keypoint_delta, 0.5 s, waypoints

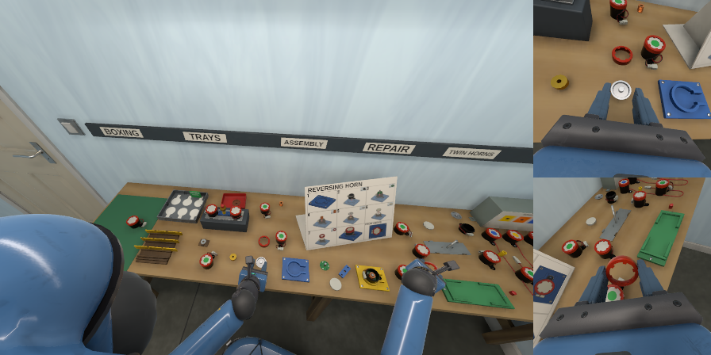R 594 738 275, 71 58 39, 48 0 -88, 52. L -31 803 319, 17 63 76, 98 0 -22, 40. Base. Head 20 44. Camera 1673, 0 70 72, 100 0 0

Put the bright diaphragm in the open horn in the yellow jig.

R500500500504500493496500508 L508518529481499504518499495
